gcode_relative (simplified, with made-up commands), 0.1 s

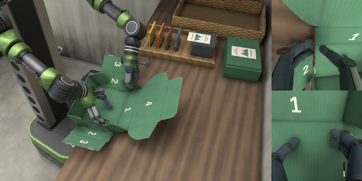R 491 -140 844, 57 14 -81, 37 -92 10, 71, tips 0 -51 145, 12 37 146, -12 37 146. L 504 33 886, 9 -11 -99, 22 -97 12, 11, tips 0 14 145, 12 -15 147, -12 -15 147. Base. Camera 933 -602 1687, -36 56 -74, 84 54 0

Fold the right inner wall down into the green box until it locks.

T1 G91 G1 X0.0 Y0.3 Z0.1 A0.0 B0.0 C0.0 S54.2
T1 M100 (thumb) 0.0 2.7 -0.1
T2 G91 G1 X0.0 Y0.0 Z0.0 A0.0 B0.0 C0.0 S3.3
T2 M100 (thumb) 0.0 -1.4 0.2
T2 M100 (middle) 0.0 1.0 0.2
